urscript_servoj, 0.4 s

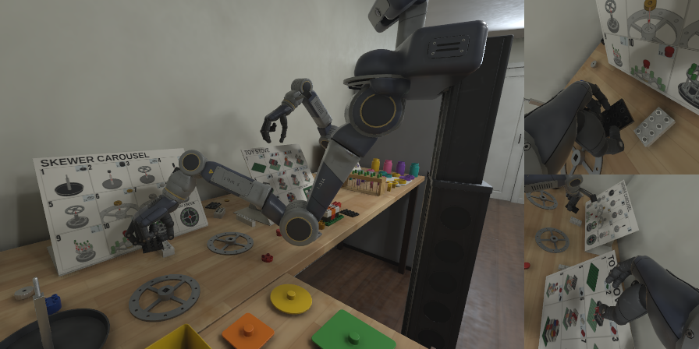R joints 36 74 -49 106 75 -97 11, 456 -95 302, 0 0 -100, 68 74 0, 38, tips 15 20 125, 24 73 126, 6 73 126, -10 40 66, -22 39 59. L joints 16 31 1 80 -23 -82 36, 551 417 52, 0 0 -100, -56 -83 0, 20, tips 17 -23 106, 17 -70 108, 7 -45 65, -10 -41 58, -22 -41 53. Torso joints 578. Base. Camera 28 799 373, 46 -86 -21, -88 -48 2
servoj([0.6280, 1.2958, -0.8553, 1.8576, 1.3036, -1.6928, 0.1852]) # right
rq_move(154) # right
set_thumb([0.015, 0.020, 0.125]) # right
set_index([0.024, 0.073, 0.126]) # right
set_middle([0.006, 0.073, 0.126]) # right
set_ring([-0.010, 0.040, 0.066]) # right
set_little([-0.022, 0.039, 0.059]) # right
servoj([0.2878, 0.5459, 0.0199, 1.4024, -0.3928, -1.4229, 0.6202]) # left
rq_move(203) # left
set_thumb([0.017, -0.023, 0.106]) # left
set_index([0.017, -0.070, 0.108]) # left
set_middle([0.007, -0.045, 0.065]) # left
set_ring([-0.010, -0.041, 0.058]) # left
set_little([-0.022, -0.041, 0.053]) # left
set_torso([0.578])
set_base([0.000, 0.000, 0.0000])

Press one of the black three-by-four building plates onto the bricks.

set_ring([-0.010, 0.041, 0.065]) # right
set_little([-0.021, 0.039, 0.058]) # right
servoj([0.3441, 0.4647, 0.0143, 1.5501, -0.1974, -1.3959, 0.2871]) # left
rq_move(213) # left
set_thumb([0.016, -0.025, 0.105]) # left
set_index([0.018, -0.067, 0.106]) # left
set_ring([-0.011, -0.042, 0.058]) # left
set_little([-0.021, -0.040, 0.053]) # left
set_base([0.000, 0.000, -0.0001])
